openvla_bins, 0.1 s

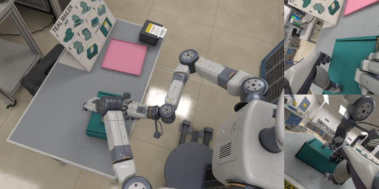R -92 105 991, -63 25 73, -76 -41 -51, 46, tips 15 17 124, 21 77 126, 4 79 126, -12 77 122, -28 79 109. L -214 93 970, -19 64 74, 66 65 -39, 85, tips 15 3 125, 21 -97 126, 4 -97 126, -12 -98 121, -28 -98 106. Base. Camera 994, 7 -44 -89

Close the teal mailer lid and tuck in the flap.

128 126 124 128 128 128 109 128 128 128 129 128 128 128 127 128 128 128 128 128 128 128 128 127 126 128 128 128 223 128 128 128 128 128 128 128 128 128 128 128 128 128 128 128 128 128 128
